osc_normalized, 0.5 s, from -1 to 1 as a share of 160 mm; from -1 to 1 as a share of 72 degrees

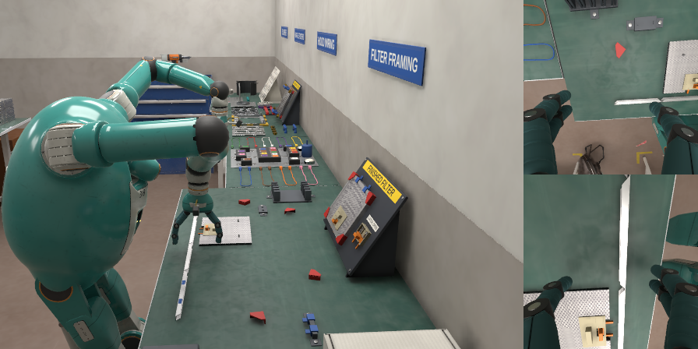R 299 -17 48, -6 0 -100, -100 -3 6, 111, tips 0 -64 146, 12 64 147, -12 63 147. L 367 415 192, 0 0 -100, -12 -99 0, 111, tips 0 64 146, 12 -64 147, -12 -64 147. Base. Camera 409 -1377 676, 6 95 -30, 100 -6 0

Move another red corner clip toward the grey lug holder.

[0.620, -0.323, 0.009, 0.003, -0.054, 0.099, -0.29, 0.000, 0.061, 0.002, 0.000, -0.111, 0.001, 0.000, -0.110, 0.001, -0.113, -0.062, -0.203, 0.000, 0.002, 0.578, -0.27, 0.000, -0.061, 0.003, 0.000, 0.128, -0.021, 0.000, 0.118, -0.008, 0.000, 0.000, 0.000]
